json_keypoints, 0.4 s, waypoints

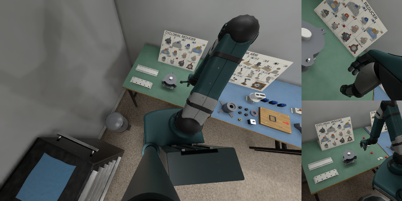R 445 -199 145, -3 -9 -100, 93 -37 0, 40, tips 15 19 124, 21 74 125, 4 74 125. Base. Camera -4 169 926, 36 -2 -93, -7 -100 0
{"arm": {"points": [448.6, -189.0, 264.6, 417.0, -188.3, 145.1, 472.5, -210.4, 145.2], "thumb": [15.1, 19.1, 124.5], "index": [21.0, 73.6, 125.3], "middle": [4.1, 73.8, 125.3]}, "base": [0.0, 0.0, 0.000]}

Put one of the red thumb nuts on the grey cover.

{"arm": {"points": [382.3, -324.8, 183.6, 363.0, -303.5, 63.6, 402.4, -345.7, 63.6], "thumb": [15.3, 20.1, 124.2], "index": [21.0, 73.2, 125.2], "middle": [4.1, 73.7, 125.1]}, "base": [-0.1, 0.0, 0.000]}
